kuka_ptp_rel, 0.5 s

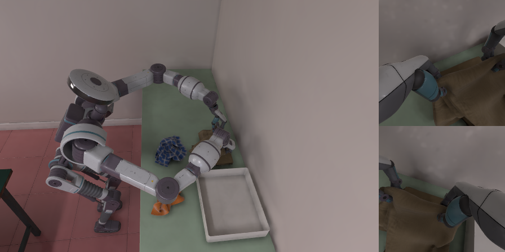R joints 108 33 -68 82 71 -75 54, 884 -68 126, -26 33 -91, 96 -1 -28, 4, tips 22 47 152, 30 72 154, 6 71 153. L joints 126 36 -97 81 87 -64 52, 883 114 125, -28 -23 -93, -96 0 29, 3, tips 23 -47 152, 29 -71 154, 6 -70 154. Torso joints 355. Base. Camera 450 -1121 1371, 14 71 -69, 99 -13 6

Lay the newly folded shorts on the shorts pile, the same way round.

R: PTP_REL {A1 -0.11, A2 -0.41, A3 0.02, A4 -0.99, A5 -0.05, A6 0.27, A7 -0.60}
R: GRIP(0.0)
L: PTP_REL {A1 -0.30, A2 -0.32, A3 0.02, A4 -0.60, A5 -0.53, A6 0.46, A7 -0.25}
L: GRIP(0.0)
